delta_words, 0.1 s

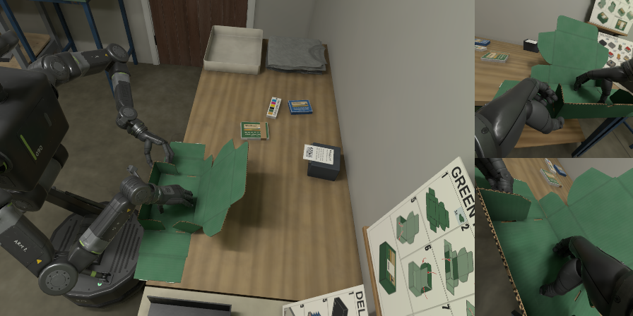R -184 1005 576, 1 100 0, 86 -1 51, 81, tips 15 -1 124, 21 94 126, 4 95 125, -13 95 122, -27 95 107. L -256 974 732, 17 61 -77, -98 14 -11, 38, tips 15 -20 124, 21 -72 125, 4 -74 125, -12 -75 122, -27 -78 110. Base. Camera 1822, 3 78 62, 100 -4 0

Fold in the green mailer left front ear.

R left 2 down 10 near 1 tipleft 1 close 1t502503500i500500500m501506501r500500500l500502500 L left 3 near 29 tipaway 0 close 17t500491500i500510500m500512500r500513500l500511500 B500500500
